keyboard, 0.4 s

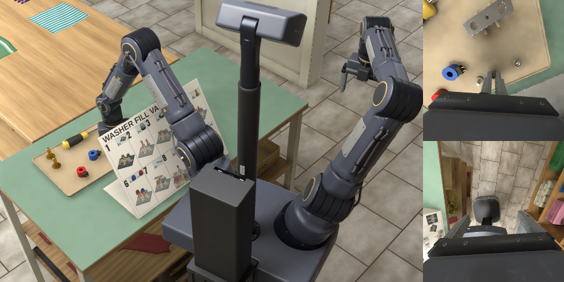R 428 1019 1289, 0 100 0, 86 0 -51, 110. L -366 1351 1416, 0 100 0, 98 0 18, 7. Base. Camera 1383, -2 68 73, 100 2 0

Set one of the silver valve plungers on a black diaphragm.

L> r6 x7
